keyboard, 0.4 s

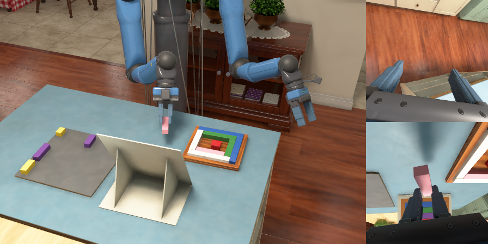R -49 927 1363, 0 83 -55, 100 1 1, 22. L 486 925 1377, 33 77 -55, -61 -27 -75, 94. Base. Camera 1031, 1 56 83, 100 -2 0

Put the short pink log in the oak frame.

R> d91 f5 s14 e11 x5
